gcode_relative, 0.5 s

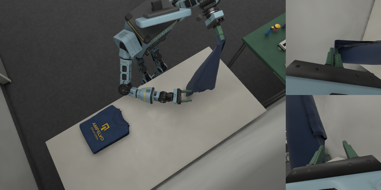R 605 -151 270, 69 62 38, 67 -74 0, 60. L 567 -7 770, 87 -32 -38, -35 13 -93, 3. Base. Camera 804 -687 1623, -30 20 -93, 66 75 -5

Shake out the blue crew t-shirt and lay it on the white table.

T1 G91 G1 X21.9 Y42.5 Z12.6 A8.1 B-8.7 C-2.2 S59.7
T2 G91 G1 X0.0 Y0.0 Z0.0 A0.0 B0.0 C0.0 S0.0
